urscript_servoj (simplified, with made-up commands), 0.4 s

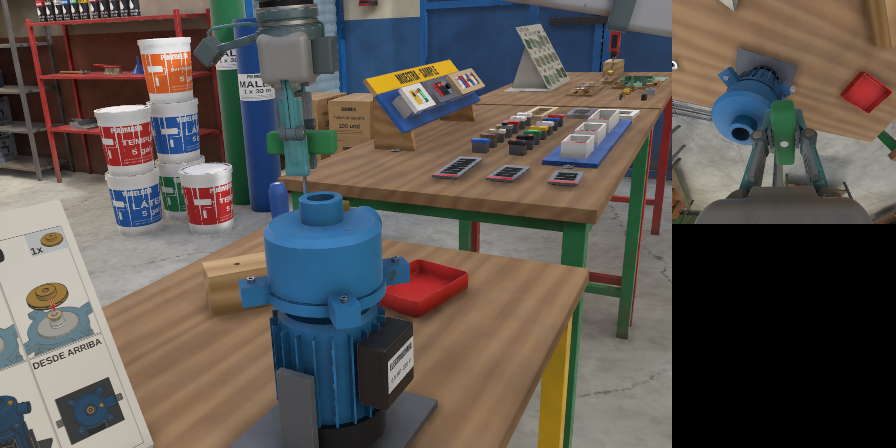R joints -8 101 198 198 -1 -102 169, 877 114 304, -2 -2 -100, 32 -95 2, 20. Torso joints 613. Base. Camera 490 680 451, 50 -81 -31, -86 -51 -5
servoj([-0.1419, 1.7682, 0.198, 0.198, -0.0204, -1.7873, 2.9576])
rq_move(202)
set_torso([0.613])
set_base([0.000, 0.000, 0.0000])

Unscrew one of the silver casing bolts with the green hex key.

servoj([-0.1447, 1.7670, 0.196, 0.197, -0.0265, -1.7727, 2.5426])
rq_move(226)
set_base([0.000, 0.000, -0.0001])
